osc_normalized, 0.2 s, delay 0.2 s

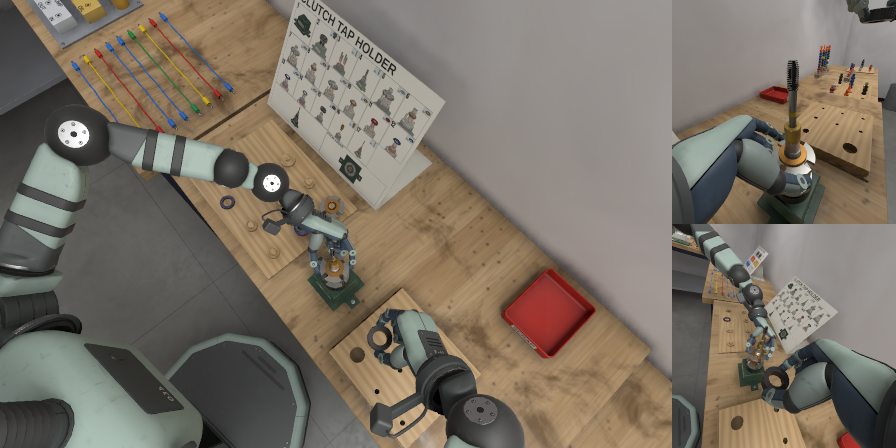R 403 -253 270, -25 37 -90, 83 56 0, 17, tips 13 19 105, 13 59 106, 5 38 53, -8 37 47. L 473 -102 116, -50 -52 -69, -72 70 -1, 35, tips 13 -7 104, 12 -71 105, 6 -38 53, -8 -36 47. Base. Camera 325 -253 847, 28 26 -93, 63 -77 -3

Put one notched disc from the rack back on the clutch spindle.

[0.000, 0.000, 0.000, 0.000, 0.000, 0.000, 0.95, 0.000, 0.000, 0.000, 0.000, 0.000, 0.000, 0.000, 0.000, 0.000, 0.000, 0.000, 0.000, -0.001, 0.001, -0.060, 0.000, 0.000, 0.000, 0.51, 0.000, 0.000, 0.000, 0.000, 0.000, 0.000, 0.000, 0.000, 0.000, 0.000, 0.000, 0.000, 0.000, 0.000, 0.000]
